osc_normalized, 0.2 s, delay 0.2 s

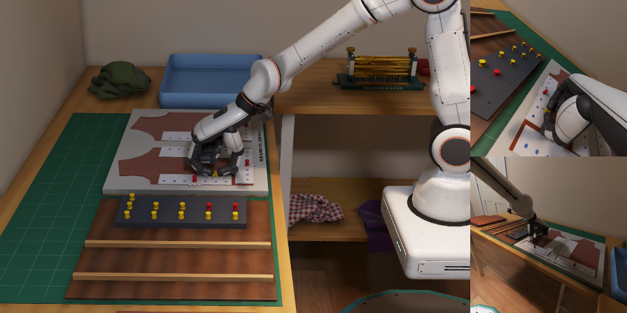R 611 -98 18, 0 0 -100, 100 0 0, 0, tips 24 51 155, 26 80 156, 9 61 105, -14 57 94, -30 56 85. Base. Camera 562 1293 785, 0 -89 -46, -100 0 1

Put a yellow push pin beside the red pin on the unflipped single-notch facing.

[0.002, 0.001, 0.049, 0.000, 0.000, 0.000, 1.00, 0.000, 0.016, -0.001, 0.000, -0.007, -0.002, 0.001, 0.001, -0.014, 0.000, -0.001, -0.014, 0.001, 0.007, -0.014, 0.000, 0.000, 0.000]
